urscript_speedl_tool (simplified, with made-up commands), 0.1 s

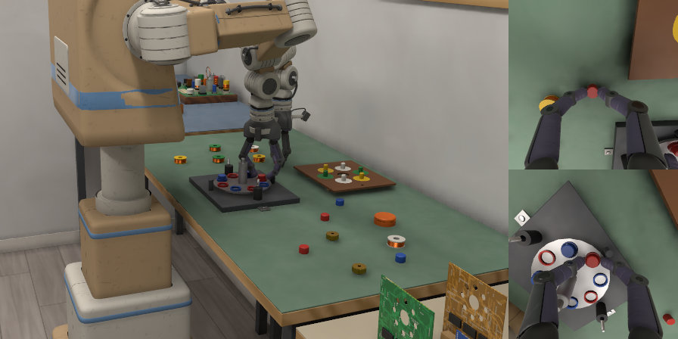R 34 500 1590, 4 99 14, 96 1 -28, 24, tips 0 -21 146, 0 19 146. L 84 523 1785, 0 100 0, 40 0 -92, 14, tips 0 14 146, 0 -16 146. Base. Camera 543, 1 30 96, 100 -3 0

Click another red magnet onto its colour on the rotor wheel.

right: speedl(in_tool([-0.026, 0.033, -0.074, -0.01, -0.01, 0.09]), a=5)
right: rq_move(198)
right: set_thumb([0.000, -0.027, 0.012])
right: set_index([0.000, 0.036, 0.012])
left: speedl(in_tool([-0.040, 0.025, -0.067, -0.01, -0.01, -0.09]), a=5)
left: rq_move(255)
left: set_thumb([0.000, 0.000, 0.000])
left: set_index([0.000, 0.000, 0.000])
set_base([0.000, 0.000, 0.00])
